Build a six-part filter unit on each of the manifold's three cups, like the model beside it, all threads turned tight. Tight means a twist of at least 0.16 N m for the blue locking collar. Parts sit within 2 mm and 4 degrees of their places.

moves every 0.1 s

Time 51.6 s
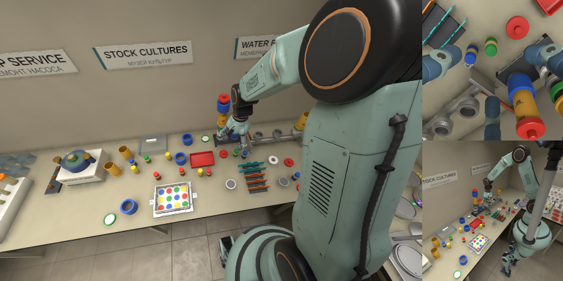C555 R529645349501600500460500592067t500459647i536521647m464521647e542521289 E491554

R447516496500504501500
R447517501500504501500
R448518506500503501500
R450519513500503501500
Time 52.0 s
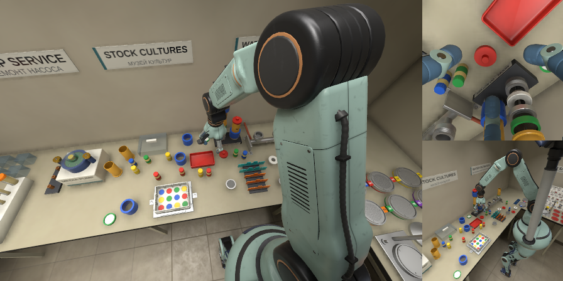C555 R506652350501600500465500594067t500459647i536521647m464521647e531527295 E491554

R452520520500503501500
R457521528500503501500
R461521533500503500500
R464522535
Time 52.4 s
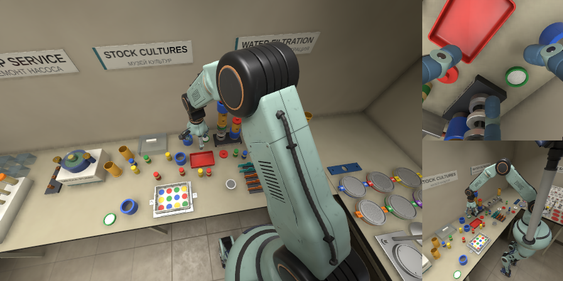C555 R487661361501600499470501595067t500459647i536521647m464521647e519541305 E491554

R466522536501502501500
R468523535501502501500
R471522532501502501500
R477521526
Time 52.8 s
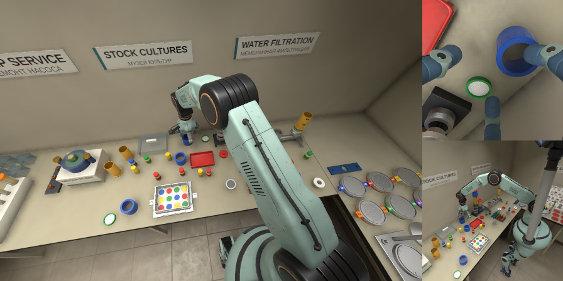C555 R471672376501600499473501596067t500459647i536521647m464521647e510560314 E491554

R484518520
R490514512
R495510506
hold
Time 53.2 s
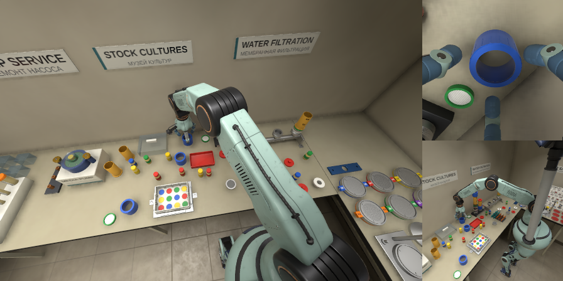C555 R467677381500600500473500596067t500459647i536521647m464521647e507571317 E491554

hold
R501500500
hold
hold
hold
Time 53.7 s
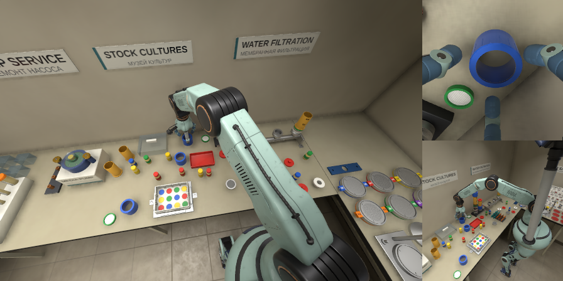C555 R468677381500600500473500596067t500459647i536521647m464521647e507571317 E491554

R500505503
R501510506
R501512505
R500510502t500506500i494497500m505497500
